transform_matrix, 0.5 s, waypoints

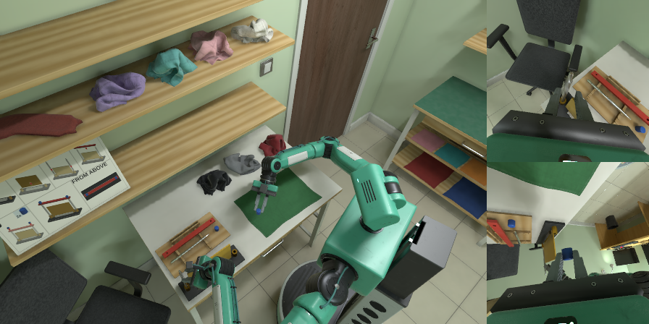R 477 54 175, -25 78 -57, -95 -30 0, 20. L 530 467 177, 64 32 -70, 45 -89 0, 29. Base. Camera 84 673 1405, 39 -50 -77, -80 -60 -1
right matrix: 0.171 -0.954 -0.246 0.477 -0.547 -0.299 0.782 0.054 -0.819 0.001 -0.573 0.175; gripper: 0.020
left matrix: 0.627 0.446 0.639 0.530 0.313 -0.895 0.319 0.467 0.714 0.000 -0.700 0.177; gripper: 0.029
base: 0.000 0.000 0.000

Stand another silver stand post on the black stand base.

right matrix: 0.171 -0.954 -0.245 0.477 -0.547 -0.299 0.782 0.054 -0.820 0.000 -0.573 0.175; gripper: 0.000
left matrix: 0.711 0.358 0.605 0.510 0.170 -0.923 0.346 0.434 0.682 -0.143 -0.717 0.207
